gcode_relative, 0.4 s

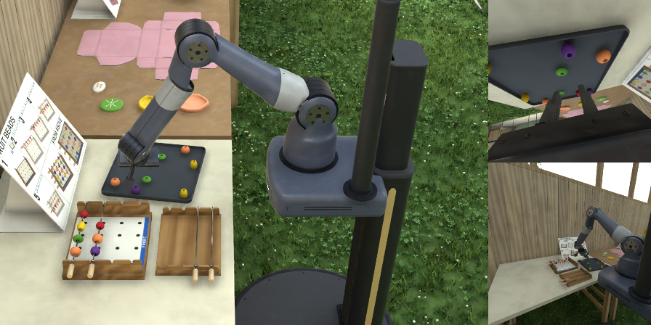R 536 -84 77, 1 -64 -77, 100 2 0, 35. Base. Camera 316 1633 1376, -4 -80 -60, -100 3 2

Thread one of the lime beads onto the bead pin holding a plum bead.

G91 G1 X-4.4 Y-11.1 Z-8.2 A-3.7 B0.1 C0.0 S35.5
